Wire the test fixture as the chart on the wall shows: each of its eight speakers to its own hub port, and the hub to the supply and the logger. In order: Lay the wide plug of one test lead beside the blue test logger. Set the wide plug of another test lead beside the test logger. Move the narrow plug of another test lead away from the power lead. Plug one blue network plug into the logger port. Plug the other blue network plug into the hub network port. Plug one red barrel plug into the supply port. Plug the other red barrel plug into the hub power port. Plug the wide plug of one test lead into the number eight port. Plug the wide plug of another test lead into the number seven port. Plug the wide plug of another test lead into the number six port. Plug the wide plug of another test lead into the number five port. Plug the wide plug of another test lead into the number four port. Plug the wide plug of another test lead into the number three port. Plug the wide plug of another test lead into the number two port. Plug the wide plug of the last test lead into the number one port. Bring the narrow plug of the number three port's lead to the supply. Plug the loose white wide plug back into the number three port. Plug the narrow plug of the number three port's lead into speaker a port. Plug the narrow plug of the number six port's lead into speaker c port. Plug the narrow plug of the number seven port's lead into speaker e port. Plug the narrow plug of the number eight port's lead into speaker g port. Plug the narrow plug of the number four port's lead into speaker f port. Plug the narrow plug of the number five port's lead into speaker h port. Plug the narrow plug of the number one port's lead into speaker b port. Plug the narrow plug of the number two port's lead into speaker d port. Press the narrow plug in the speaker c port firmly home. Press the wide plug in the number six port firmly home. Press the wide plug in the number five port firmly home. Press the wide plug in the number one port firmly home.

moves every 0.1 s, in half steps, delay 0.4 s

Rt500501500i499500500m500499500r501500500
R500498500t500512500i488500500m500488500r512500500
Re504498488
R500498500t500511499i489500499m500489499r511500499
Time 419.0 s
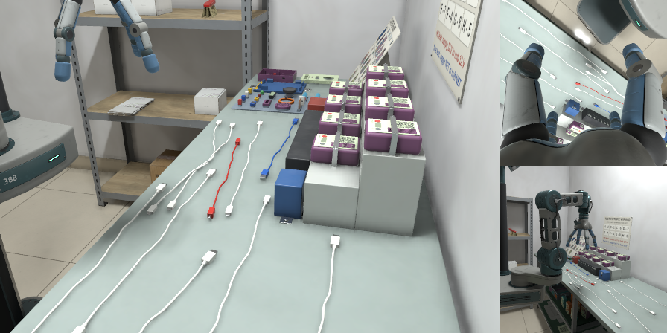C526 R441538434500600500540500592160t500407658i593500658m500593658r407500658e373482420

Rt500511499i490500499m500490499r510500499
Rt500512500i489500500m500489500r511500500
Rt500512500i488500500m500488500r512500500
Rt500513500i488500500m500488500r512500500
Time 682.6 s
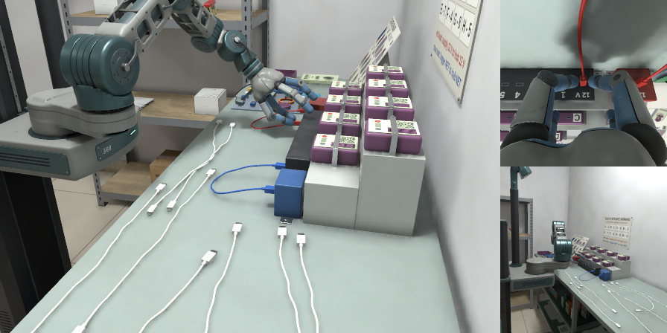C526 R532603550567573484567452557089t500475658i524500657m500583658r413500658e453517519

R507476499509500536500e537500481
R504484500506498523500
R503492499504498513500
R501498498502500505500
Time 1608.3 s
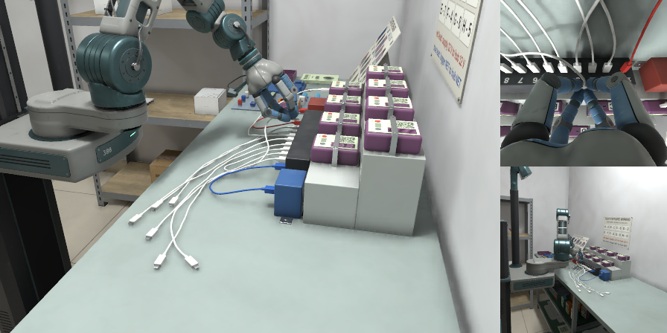C526 R527595528560578485571456555007t500483655i519500657m500509658r492500658e452494505

Rt500513494m500490494r509500494
Rm500507501r493500501
hold
Rm500516506r484500506
Rm500516505r484500505
Rm500516505r484500505
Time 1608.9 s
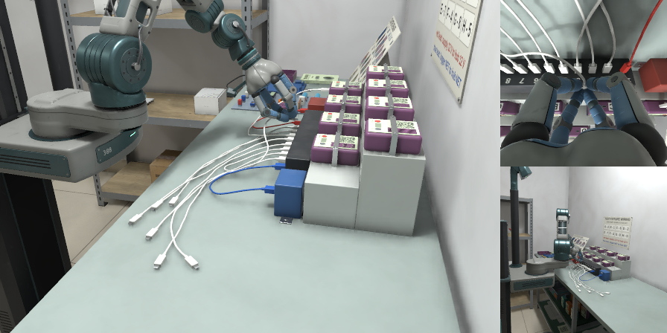C526 R527595528560578485571456555008t500483656i519500656m500510658r491500658e452494505

Rm500517503r483500503
Rm500517503r483500503
Rm500517502r483500502
Rt500513493m500517501r483500501
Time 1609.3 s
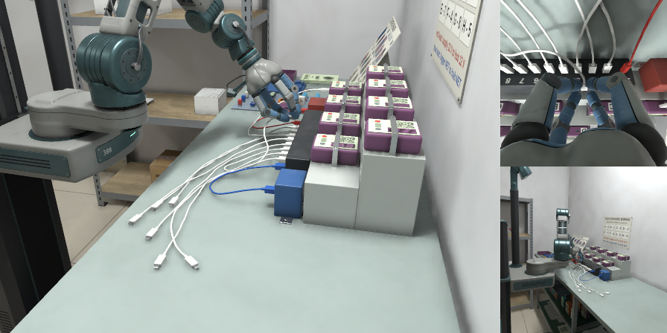C526 R527595528560578485571456555024t500483656i519500656m500526663r475500663e452494505

Rm500517500r483500500
hold
R500498500
R497492505
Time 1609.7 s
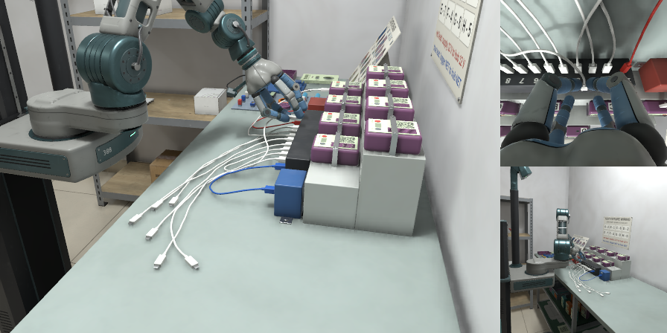C526 R527595528560578485571456555041t500483656i519500656m500544667r458500666e452494505

R496484512499500497500
R502474528498502495500
R511472544499506493500
R524478550497506492500
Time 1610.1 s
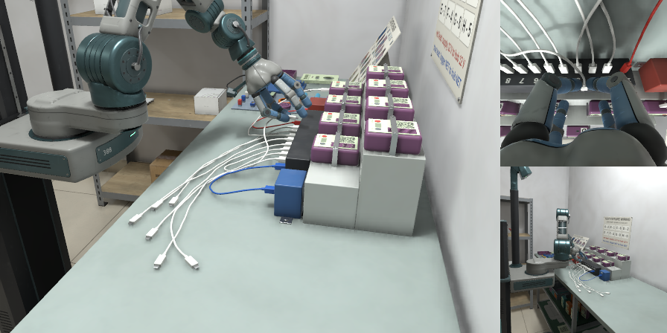C526 R527594528560578485571456555058t500483656i519500656m500560667r441500667e452493505

R534486544497506492500
R531494527498504495500
R521500511
R511500501499500497500
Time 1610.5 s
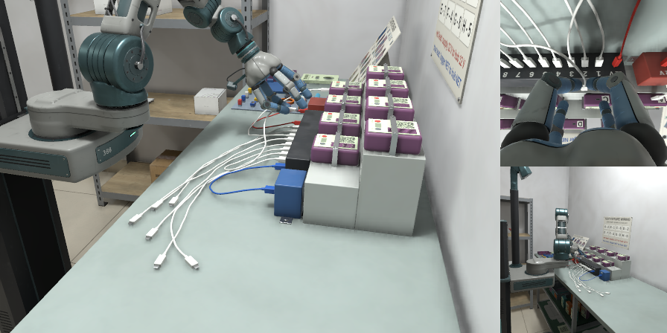C526 R528589535563576483570454554058t500483656i519500656m500560667r441500666e452494510

hold
hold
hold
Rm500506498r494500498
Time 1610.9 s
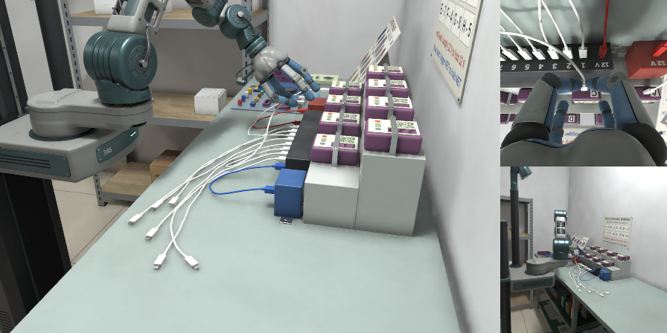C526 R534588539564574480571452553058t500483656i519500656m500560667r441500666e454497515

hold
Rm500506498r494500498
Rm500506497r492500497
Rm500506497r491500497
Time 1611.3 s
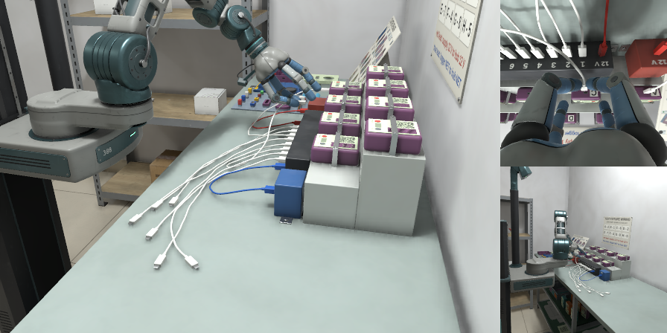C526 R534588539565573480570452553058t500483656i519500656m500560667r441500666e454497515

Rm500506497r489500497
Rm500507497r488500497
hold
hold
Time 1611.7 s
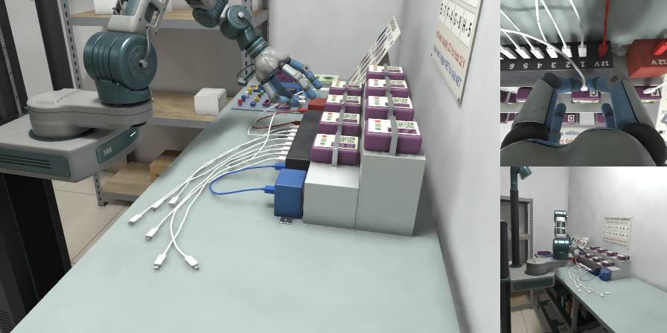C526 R534588539565573480570452553066t500483656i519500656m500568663r432500663e454497515

R507500499503500499500
R515500497
R526502493505500498500
R531502491507498499500
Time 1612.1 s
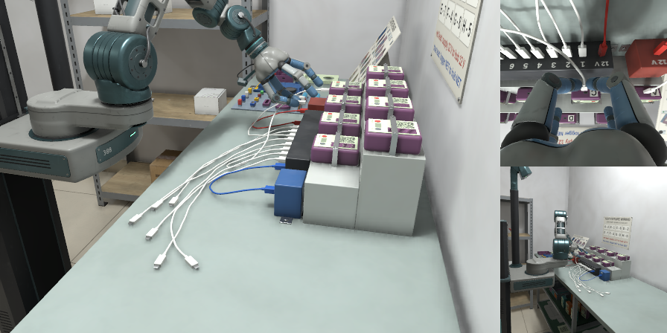C526 R534588539565573480570452553073t500483656i519500656m500575660r420500660e454497515

R532502490507498499500
R530502490
R520502497503500499500
R510500498
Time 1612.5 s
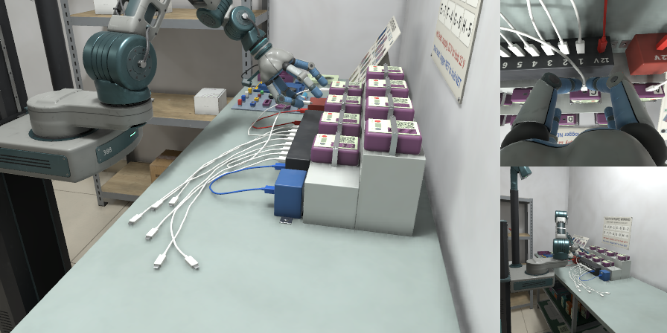C526 R539589538566573483569449551074t500483656i519500656m500576660r419500660e457497514

R503498499501500498500
hold
hold
R503500499
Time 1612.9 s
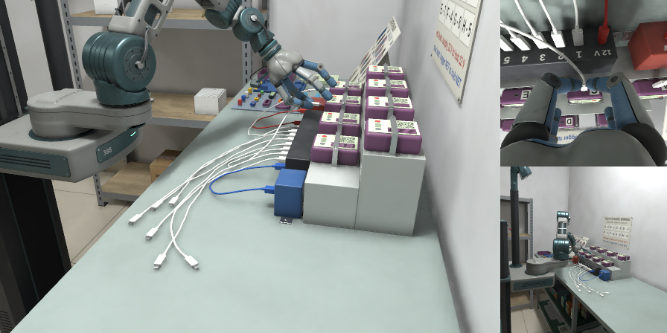C526 R543589537566573485569448550074t500483656i519500656m500576660r419500660e459498512

R505502498
R508502497
R508500497
R507500495
R506500496
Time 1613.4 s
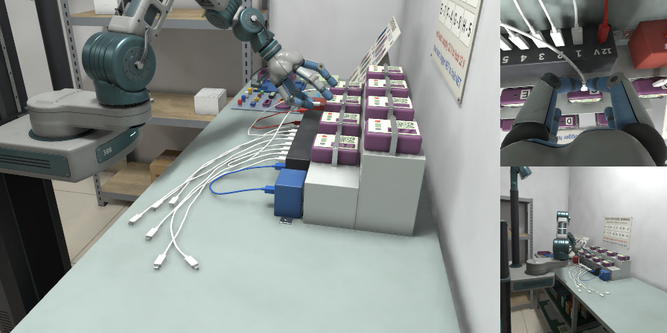C526 R544589537567573485569448550074t500483656i519500656m500576660r419500660e459498512

R506500496
R506500496
hold
R505498496
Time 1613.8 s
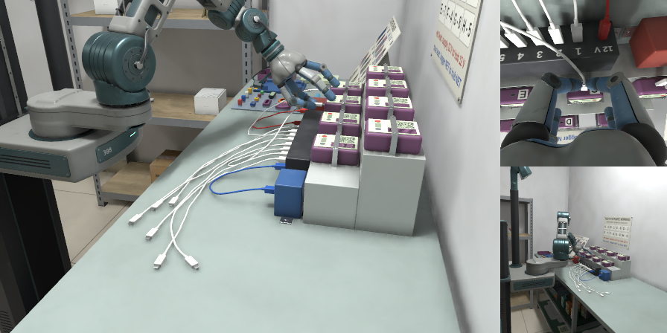C526 R545589537567573485569448550074t500483656i519500657m500576660r419500660e460499512

hold
hold
R506500496m500507497r494500497
R507500495
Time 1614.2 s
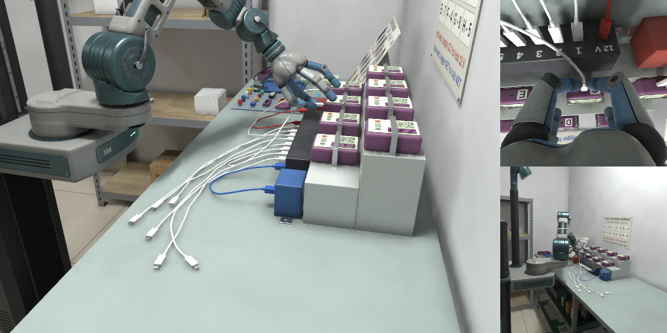C526 R546589536566573485569448551074t500483656i519500656m500576660r419500660e460499512

R510500494r495500498
hold
R511498492m500501500
R513498493
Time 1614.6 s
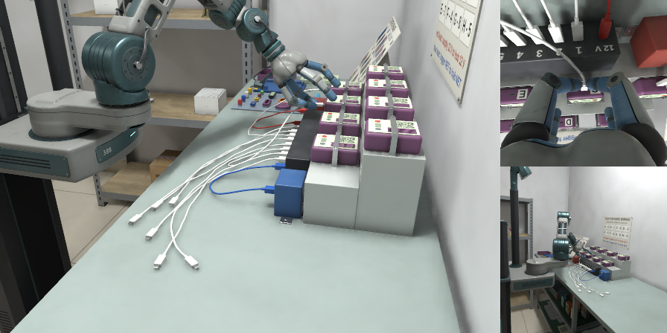C526 R546589536566573485569448551077t500483656i519500657m500579659r416500659e460499512

hold
hold
hold
R511500492504500497500
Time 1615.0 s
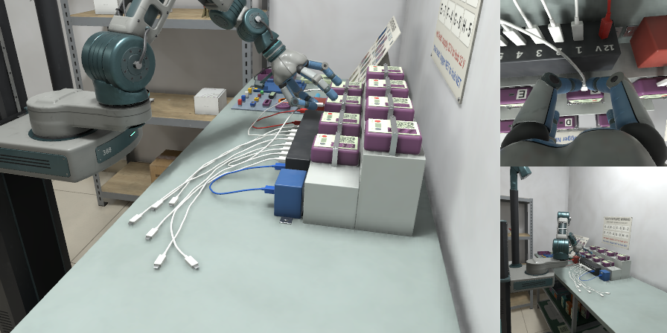C526 R546589536566574486569448551081t500483656i519500657m500583657r413500657e460499512

R512500490506500496500
R513500491498502499500
R515500492491502500500
hold
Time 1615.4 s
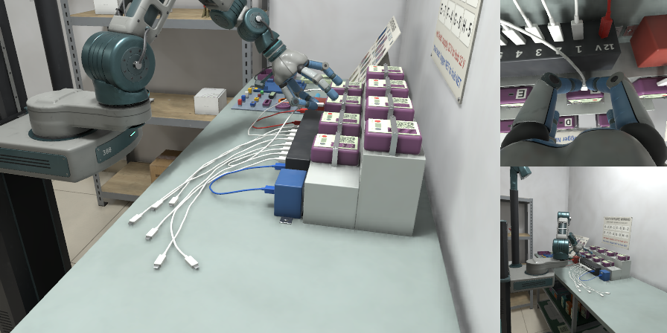C526 R546589536566574486569448551081t500483656i519500657m500583657r412500657e460499511

R505500494501502498500
R505498494504502497500
hold
R505500494
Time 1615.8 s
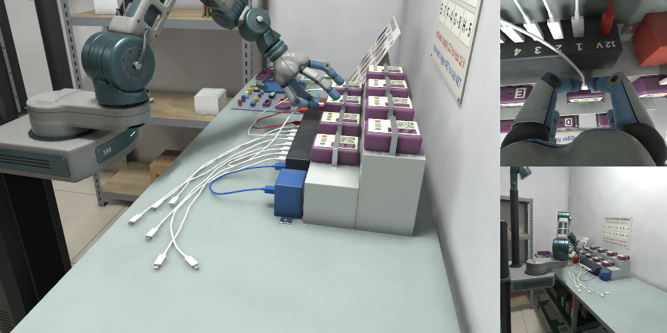C526 R548589536566573485569449551081t500483655i519500657m500583657r412500657e461499512

hold
hold
hold
R505500496
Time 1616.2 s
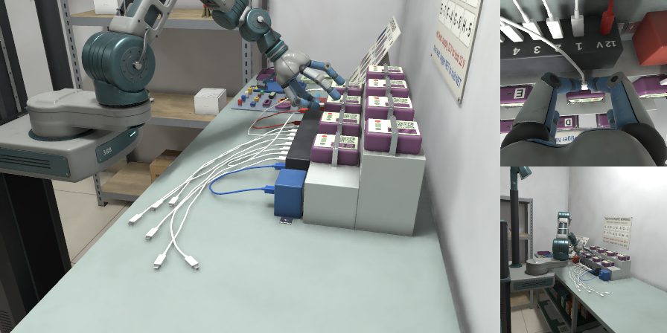C526 R548589536566573486569448551081t500483655i519500657m500583657r412500657e461499511

R504500497
hold
R503500499
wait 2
Rt500496499i497500497
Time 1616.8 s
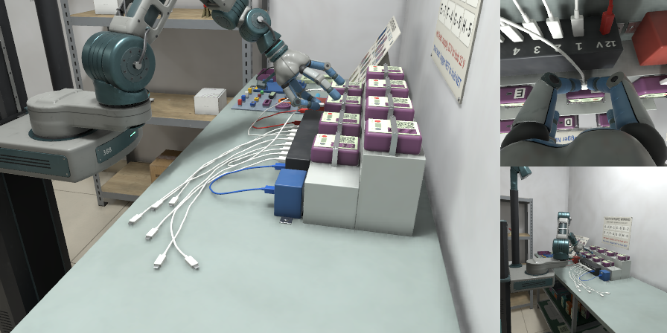C526 R548589536567573486569448551081t500483655i519500657m500583657r412500657e461499512

Rt500487500i508500499
Rt500486499
Rt500486500i508500499
Rt500499501i504500501
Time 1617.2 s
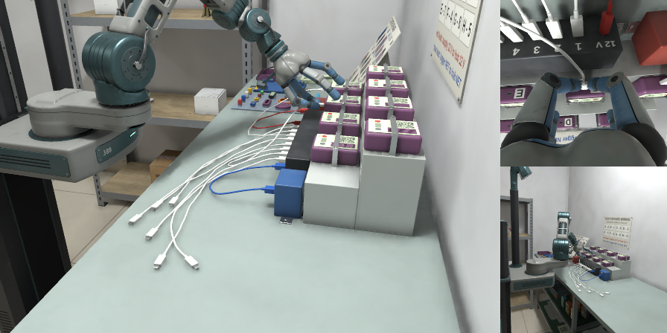C526 R548589536567573485569448550081t500483655i519500657m500583657r412500657e461499512

Rt500505502i500500502
hold
Rt500504501
hold
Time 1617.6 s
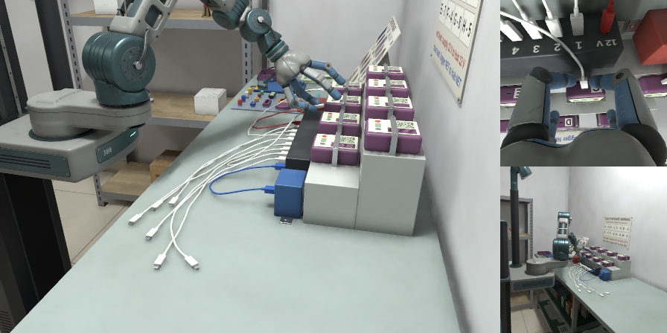C526 R548589535567573485569447550097t500467655i527500655m500583657r412500657e461499512

hold
hold
R497494501
R496488500
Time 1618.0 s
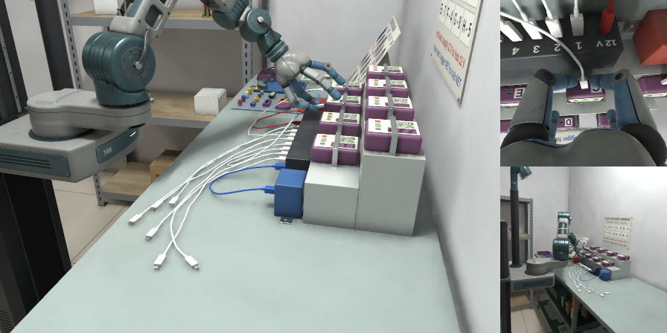C526 R548589536567573485569447550090t500474657i527500657m500583657r412500657e461499512

R495478502501498507500
R495472502502498514500
R496466503504498527500
R500464504505496539500
R502464505507494544500
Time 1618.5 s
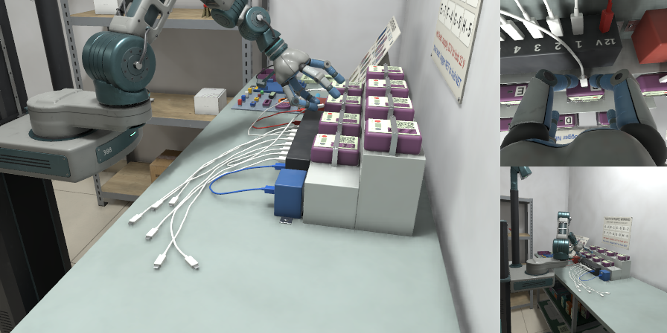C526 R547587536565574486569449551090t500474657i527500657m500583657r412500657e460498511

R503468504507494544500
R502476501504496536500
R502484501503498524500
hold
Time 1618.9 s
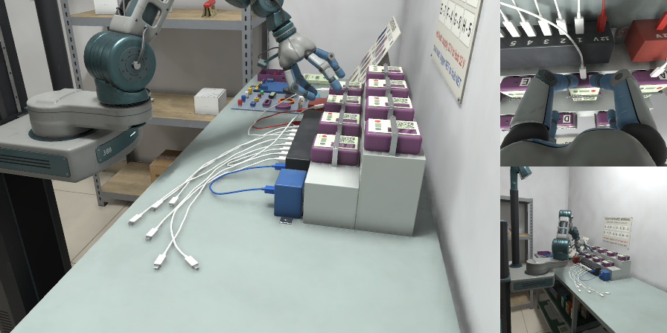C526 R546581537549586489577462551090t500474657i527500657m500583657r412500657e461496507

R500496500501500503500
hold
R500500500
hold
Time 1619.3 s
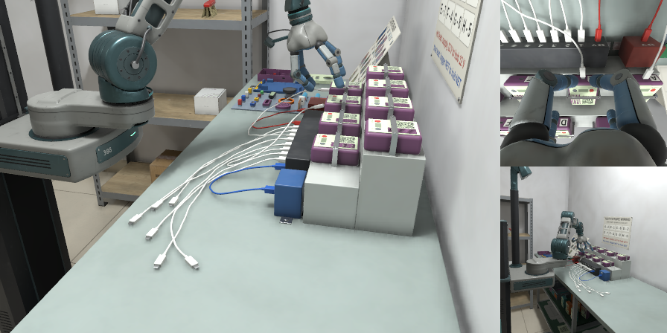C526 R546576537529596493583479552090t500474657i527500657m500583657r412500657e467497507

R498502499500500496500
R495504502497500489500
R490506502494500481500
R487508504493500474500
R486510502492500467500
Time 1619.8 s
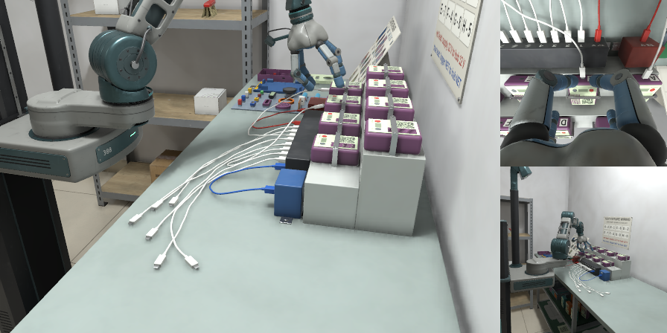C526 R546576537529595493583479552090t500474657i527500657m500583657r412500657e467497507

R485510503491500464500
R485512503490500466500
R486516502491500469500e480508517
R488522501493500474500
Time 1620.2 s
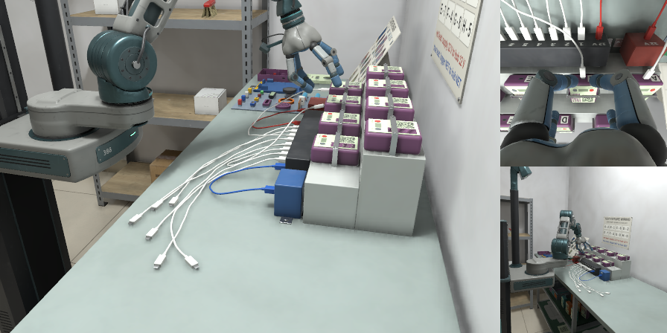C526 R544578538543590489579468553090t500474657i527500657m500583657r412500657e461495507

R494528499497500480500
R499534502497500489500
R503534499
R503528499
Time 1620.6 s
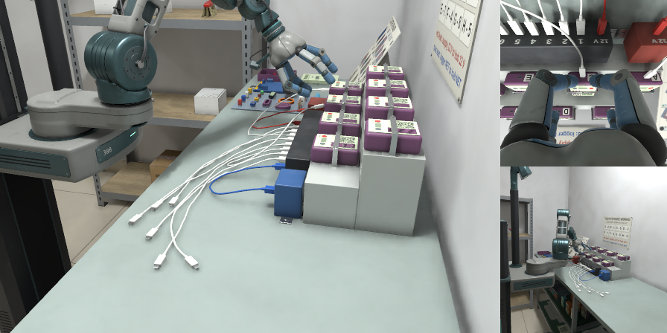C526 R542580538562577485570455555090t500474657i527500657m500583657r412500657e457495509

R503522499
R503514499
R502508501
hold
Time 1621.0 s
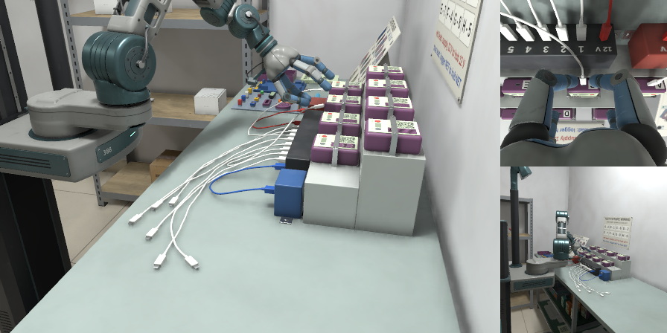C526 R542587538569571483566450556090t500474657i527500657m500583657r412500657e458498514

R500500500
hold
hold
R501502498499500497500
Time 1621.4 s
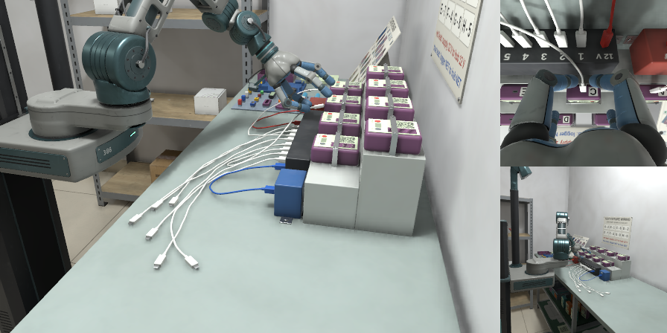C526 R542590538568571483566450556090t500474657i527500657m500583657r412500657e458499515

R504504497500498496500
R505506496500498496500
R505504496500500496500
R502502496
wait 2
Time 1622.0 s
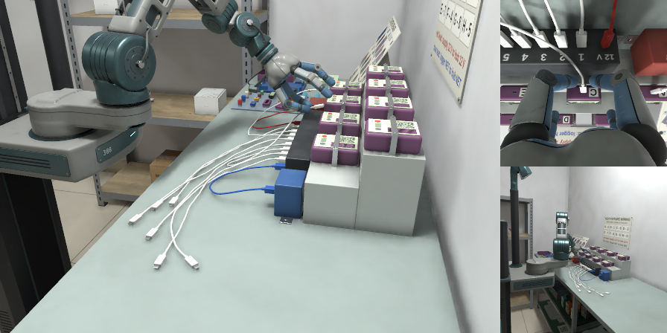C526 R543590537570569483564449557090t500474657i527500657m500583657r412500657e459500515

hold
Rt500510500i492500501
Rt500512500
Ri492500500
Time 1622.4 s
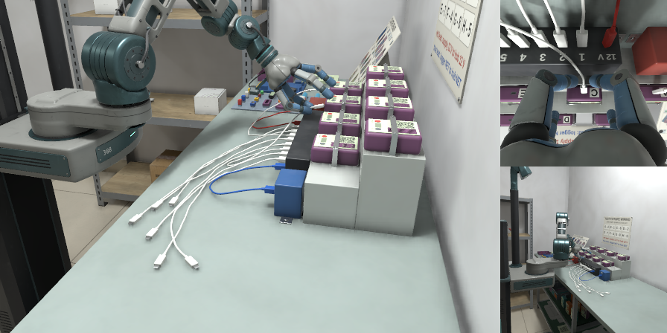C526 R543591537571568483564448557090t500474657i527500657m500583657r412500657e459500515

Rt500504500i492500499
Rt500502500
Rt500503500
Ri493500499
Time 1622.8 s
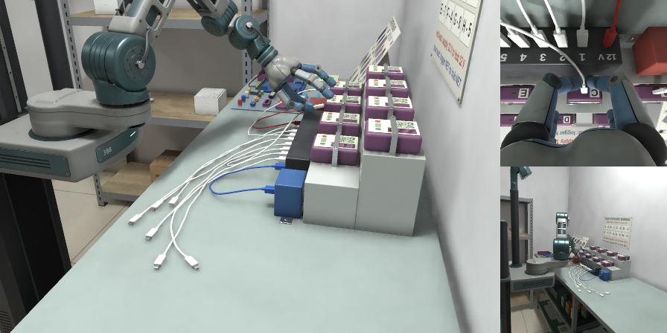C526 R543591537571568483564448557080t500484657i520500658m500583657r412500657e459500515

Rt500504499i491500497
Ri489500496
Rt500504498i488500495
Rt500504497i487500493
Rt500504496i488500493
